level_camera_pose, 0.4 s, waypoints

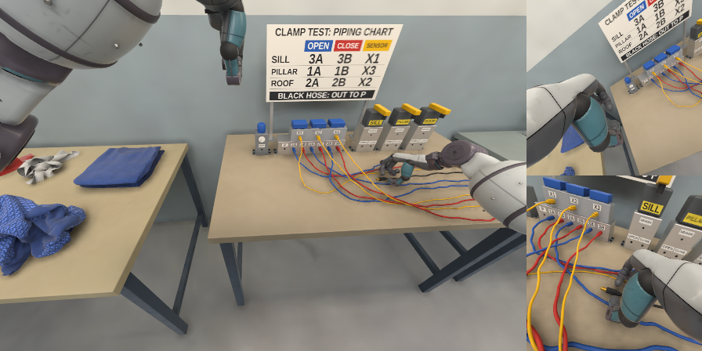R 524 519 596, -34 94 1, -8 -4 100, 14, tips 24 34 133, 26 82 136, 9 54 93. L -58 100 425, 0 100 0, 7 0 -100, 13, tips 24 -34 133, 26 -81 135, 8 -55 93. Base. Head -4 40. Camera 529, 0 64 77, 100 0 0
R631630399466594501492496600014t500500500i500500500m500500500 L486525356500600500507500400013t500500500i500500500m500500500 B500500500 E500500

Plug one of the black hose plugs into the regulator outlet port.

R631632399466594500492496600012t501501501i500499500 Lt500501500i500501500
